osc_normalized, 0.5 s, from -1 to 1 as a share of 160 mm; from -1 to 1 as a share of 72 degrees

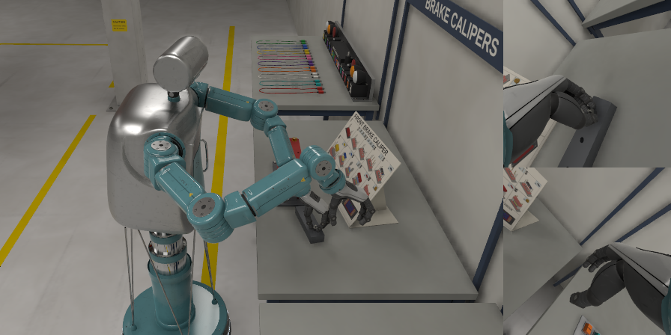R 578 -392 318, 0 0 -100, 98 17 0, 59, tips 15 10 125, 24 84 125, 6 84 125. L 546 -86 46, 0 0 -100, -96 27 0, 9, tips 15 -34 125, 24 -58 126, 7 -59 125. Base. Camera 332 -1353 1074, -1 85 -53, 100 2 1

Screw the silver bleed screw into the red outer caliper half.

[0.000, 0.000, 0.000, 0.000, 0.000, 0.000, -0.22, 0.000, 0.000, 0.000, 0.000, 0.000, 0.000, 0.000, 0.000, 0.000, 0.000, 0.000, 0.000, 0.000, 0.000, 0.000, 1.00, 0.004, -0.026, -0.010, -0.005, 0.006, -0.005, -0.006, 0.009, 0.000, 0.000, 0.000, 0.000]
